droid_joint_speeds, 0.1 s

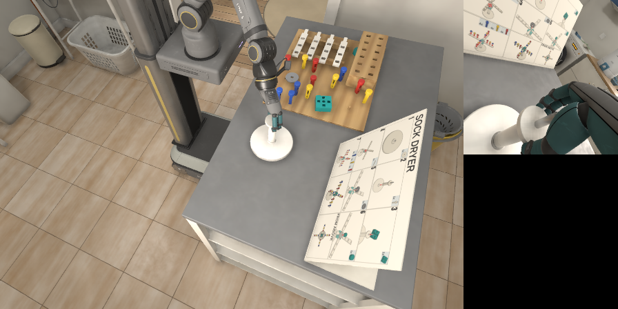R joints -1 21 -36 112 -7 18 32, 453 -265 987, 0 2 -100, 58 -82 -1, 44, tips 8 11 104, 19 68 106, 3 67 106. Torso joints 586. Base. Camera 595 -787 1717, -26 43 -87, 91 40 -7

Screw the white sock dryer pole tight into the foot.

[-0.27, 0.22, -0.21, -0.17, -0.17, 0.36, 0.76, 0.65, 0.017, 0.001, -0.001, 0.000, 0.000, 0.000, 0.000, 0.000, 0.000, 0.000, 0.000, 0.000, 0.00]
